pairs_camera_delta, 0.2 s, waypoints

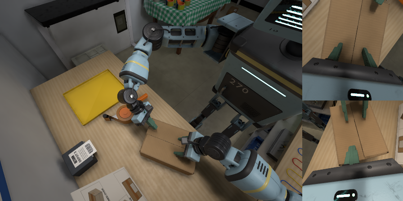R 17 130 670, 58 71 40, -41 68 -61, 0. L 132 218 642, -47 29 83, 38 -78 49, 60. Base. Camera 782, 0 -52 -85

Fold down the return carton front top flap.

R: position x=-13 y=-23 z=-11 rotation rx=+0.7 ry=-8.1 rz=-3.3 grip=+15 | L: position x=+1 y=+1 z=+4 rotation rx=+0.5 ry=+0.5 rz=-0.3 grip=-1 | base forward=+0 left=+0 turn_left=+0.0
